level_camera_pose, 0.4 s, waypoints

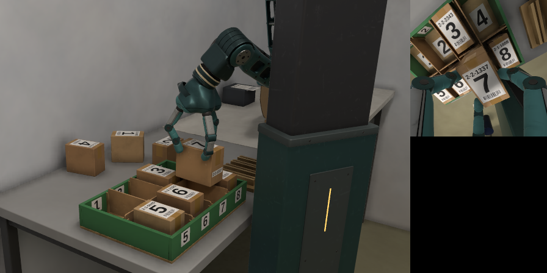R -4 365 988, 0 100 1, 100 0 -6, 67, tips 0 -40 152, 40 23 152, -34 20 152. Base. Camera 1333, 1 32 95, 100 -4 0
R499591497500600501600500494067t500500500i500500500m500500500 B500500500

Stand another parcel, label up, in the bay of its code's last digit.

R499595494500600500600500498052t500505499i489493498m507496498
